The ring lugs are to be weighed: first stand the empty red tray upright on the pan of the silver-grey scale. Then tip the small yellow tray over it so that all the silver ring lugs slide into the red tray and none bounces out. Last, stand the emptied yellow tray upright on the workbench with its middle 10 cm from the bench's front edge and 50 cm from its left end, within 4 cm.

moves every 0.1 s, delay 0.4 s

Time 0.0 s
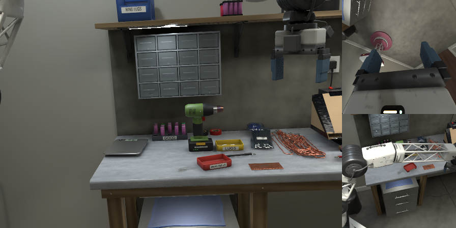C513 R568530439500600500569500428094e414456438

hold
R499503504
R497506510500501500500
R493513520500503500500
R489521531500504500500
R486527539500504500500
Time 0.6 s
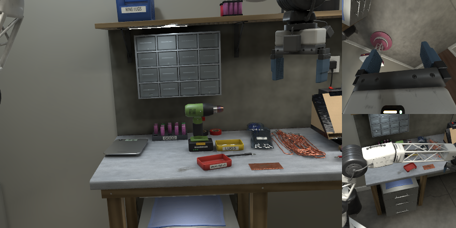C513 R568530439500600500569500428094e414456438

R485530544500505500500
R485530545500505500500
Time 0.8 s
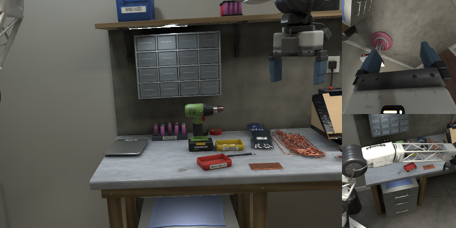C513 R568531442500600500568500427094e413456438

R485531545500505500500
R484530545500505500500
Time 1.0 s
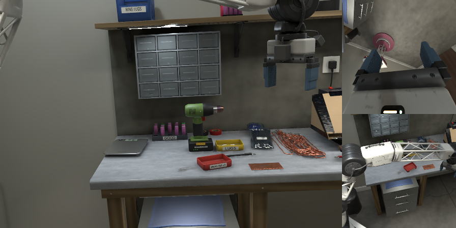C513 R565536449500600500566500425094e412456440

R484530545501506500500
R485530545501506500500
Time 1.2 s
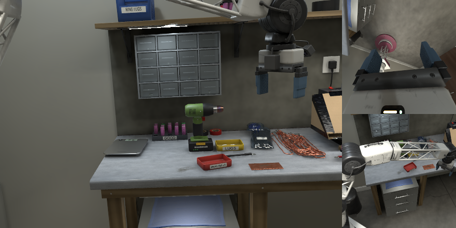C513 R562544460500600500562500422094e411456444

R485531545500505500500
R485531546500505500500
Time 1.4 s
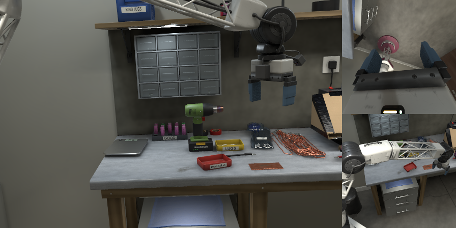C513 R560549468500600499560499420094e411456445

R484531545500505500500
R484531545501505500500
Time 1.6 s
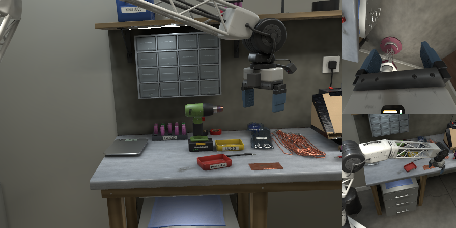C513 R557555477500600500557500418094e411456448

R485530545501505500500
R485530545500505500500
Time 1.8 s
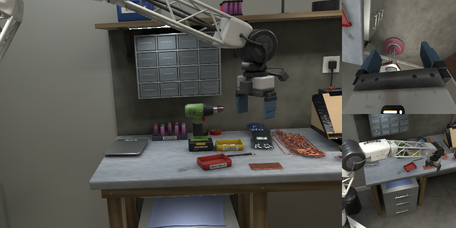C513 R554562487500600499554499416094e411457451

R485531545500505500500
R484530545500506500500
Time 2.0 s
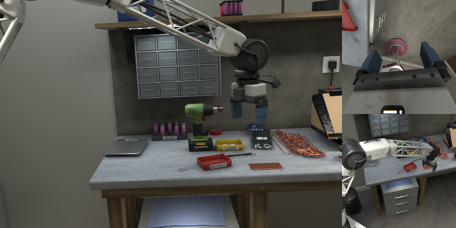C513 R551568496500600499551499414094e412458454

R485530545501506500500
R484531545501505500500
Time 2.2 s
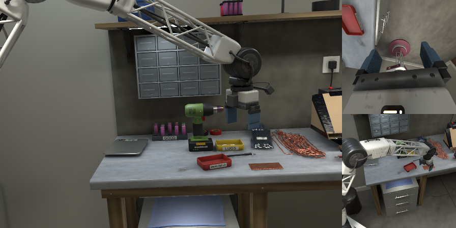C513 R547576508500600500547499412094e414460460

R484532545500505500500
R484530545500505500500
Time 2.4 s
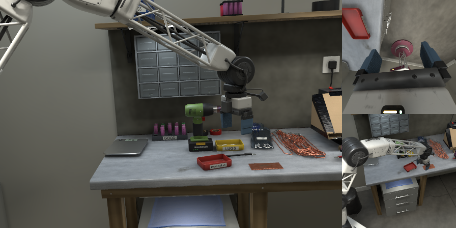C513 R545581515500600499544499410094e415461462

R485530545501505500500
R486529542501505500500
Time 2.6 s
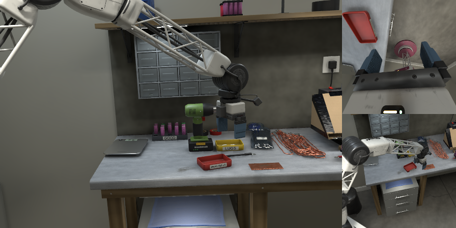C513 R542589527500600500539500408094e417464468

R487527539500505500500
R489522532500504500500
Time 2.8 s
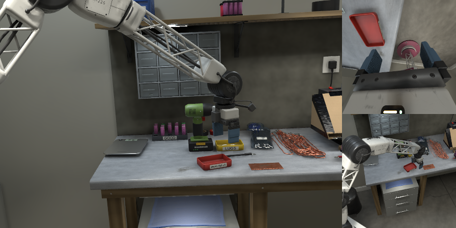C513 R539595536500600499536499407094e419466473

R491518525
R494512517501502500500
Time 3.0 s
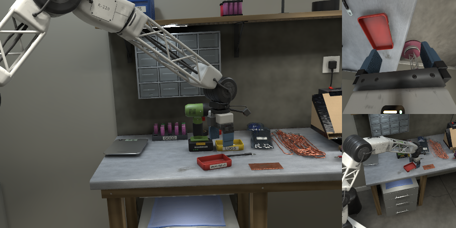C513 R537600543500600500533500406094e420467476

R496508511
R499504505
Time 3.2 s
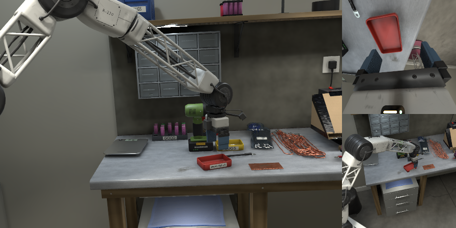C513 R534605551500600499530499405094e422470480

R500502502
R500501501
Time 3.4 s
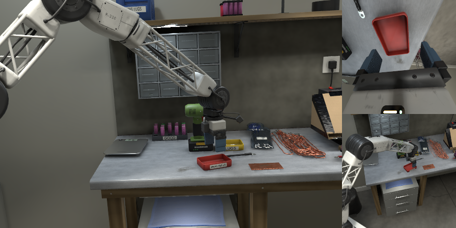C513 R533609557500600500528500404094e424472485

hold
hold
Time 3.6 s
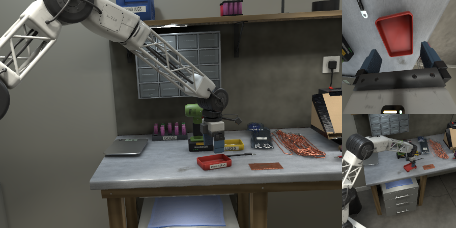C513 R532610558500600500528500404094e424473486

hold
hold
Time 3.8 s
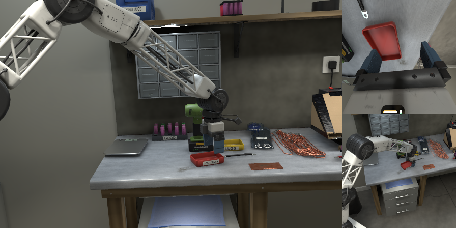C513 R532610558500600500528500404094e424473486

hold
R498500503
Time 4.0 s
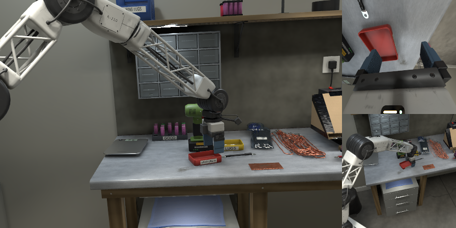C513 R532610558500600500528500404094e424473486

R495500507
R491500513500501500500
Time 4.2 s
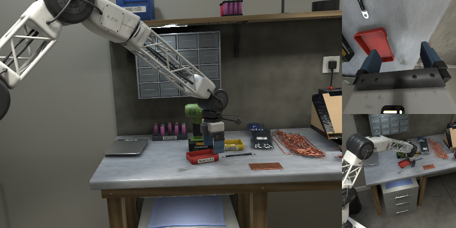C513 R532610558500600500528500404094e424473486

R488500518
R487501520500501500500
R488501518500501500500
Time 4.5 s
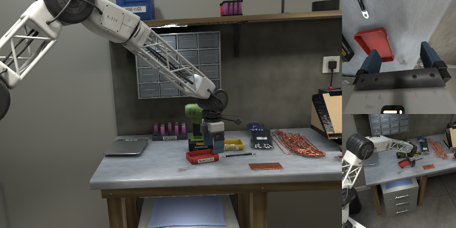C513 R532610559500600500528500404094e424473486

R491500515
R493500511
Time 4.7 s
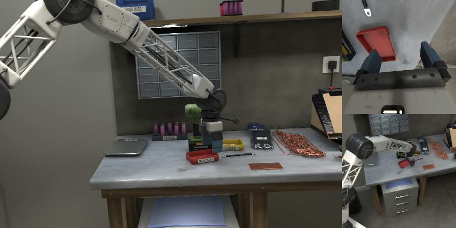C513 R530610562500600500527500404094e423473488

R496500507
R497500504500501500500
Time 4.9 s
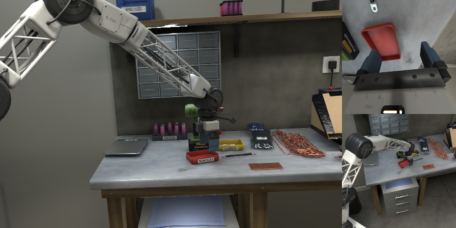C513 R528610565500600500526500404094e423473489

hold
hold
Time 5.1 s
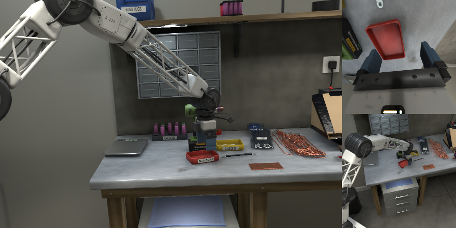C513 R526611569500600500526500403094e422473490

R500500501
hold
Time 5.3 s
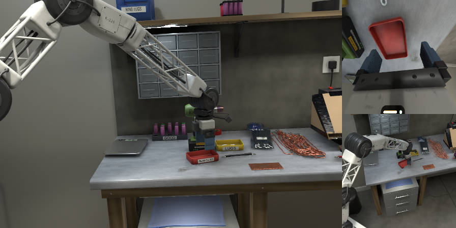C513 R525611570500600500526500403094e422474491

hold
hold
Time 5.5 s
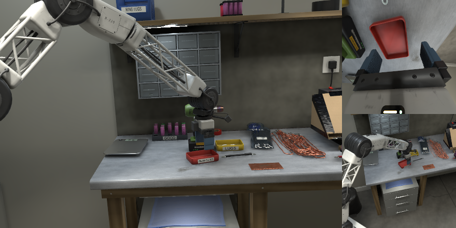C513 R525611571500600500525500403094e422474491

R499503502
R497506504500499500500
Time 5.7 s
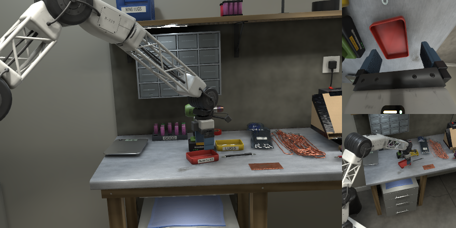C513 R525611571500600500525500403094e422474491

R495513508
R494517510500499500500
R495522509500499500500
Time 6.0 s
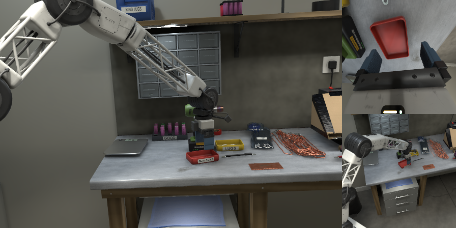C513 R525611571500600500525500403094e422474491

R497522505500499500500
R499521501
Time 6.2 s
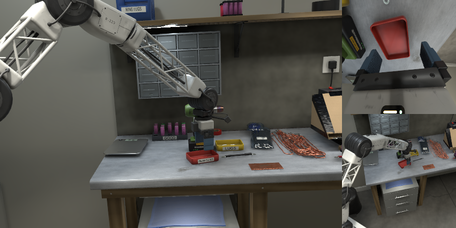C513 R524612572500600500525500403094e422474492

R500518500
R500513500
